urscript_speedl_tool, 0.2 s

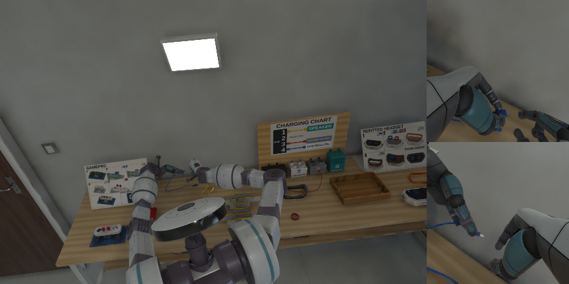R -287 1263 1477, -23 86 46, -23 -51 83, 11, tips 21 36 153, 23 80 155, 8 54 93. L -374 1250 1475, 87 49 10, 34 -44 -83, 2, tips 21 -43 153, 25 -74 155, 9 -56 78. Base. Camera 2186, -7 57 82, 99 12 0

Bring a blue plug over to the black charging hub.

speedl(in_tool([-0.026, -0.005, 0.037, 0.69, -0.13, 0.04]), a=5) # right
rq_move(232) # right
set_thumb([0.000, 0.000, 0.000]) # right
set_index([0.000, 0.000, 0.000]) # right
set_middle([0.000, 0.000, 0.000]) # right
speedl(in_tool([0.000, 0.000, 0.000, 0.00, 0.00, 0.00]), a=5) # left
rq_move(255) # left
set_thumb([0.000, 0.000, 0.000]) # left
set_index([0.000, 0.000, 0.000]) # left
set_middle([0.000, 0.000, 0.000]) # left
set_base([0.000, 0.000, 0.00])
